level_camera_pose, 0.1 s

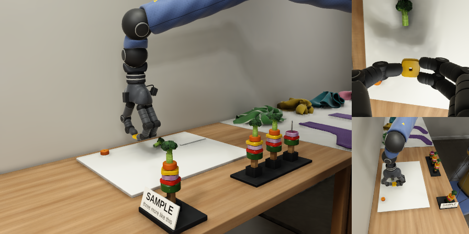R -130 280 989, -2 100 2, 69 2 -72, 26, tips 0 -25 158, 15 24 160, -15 24 160. Camera 349, -1 21 98, 100 4 0
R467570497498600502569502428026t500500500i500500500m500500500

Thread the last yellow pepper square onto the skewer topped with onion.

R478563494499600501569501428011t500513494i500488495m500488495
